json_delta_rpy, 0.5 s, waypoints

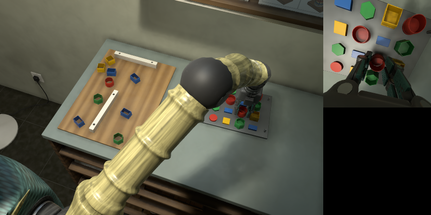R 777 -603 50, 1 0 -100, 2 -100 0, 38. Base. Camera -14 -488 1091, 54 17 -82, 31 -95 1

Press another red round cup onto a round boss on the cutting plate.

{"arm": {"position": {"x": -0.4, "y": 0.0, "z": -17.7}, "grip": 0.26}, "base": {"forward": 0.2, "left": 0.0, "turn_left": 0.0}}
